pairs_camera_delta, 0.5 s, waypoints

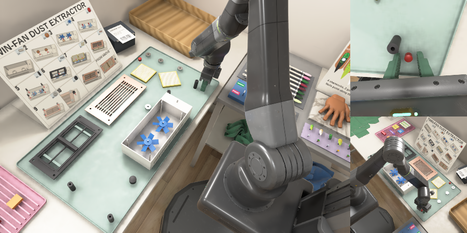R 130 -137 1061, -12 57 81, 37 -73 57, 32. Base. Camera 790, 12 -57 -82

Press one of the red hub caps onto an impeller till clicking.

position x=+1 y=-6 z=-8 rotation rx=+0.1 ry=+0.0 rz=+0.0 grip=-32 | base forward=+0 left=+0 turn_left=+0.0
